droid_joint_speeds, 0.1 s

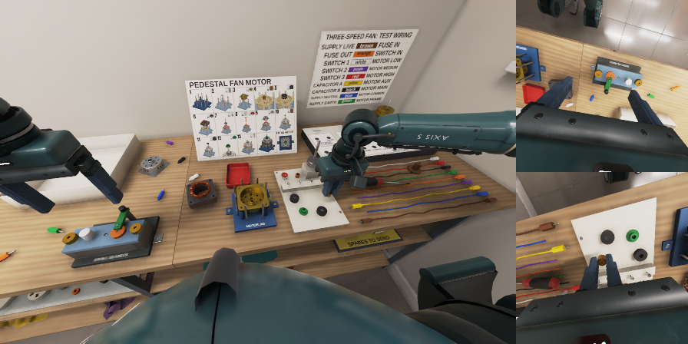R joints 105 64 -113 120 -90 78 -125, 386 -273 79, 1 -1 -100, 0 100 -1, 15. L joints 122 67 -100 127 111 -98 60, 333 260 230, 0 0 -100, -1 100 0, 102. Torso joints 383. Base. Head -10 45. Camera 109 -14 474, 70 -12 -71, -17 -99 0

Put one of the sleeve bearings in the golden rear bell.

[0.18, -0.63, 0.12, -0.08, 0.32, 0.05, 0.48, 1.00, 0.00, 0.00, 0.00, 0.00, 0.01, -0.01, 0.00, 0.08, -0.003, 0.000, 0.000, 0.00, 0.00, 0.00]
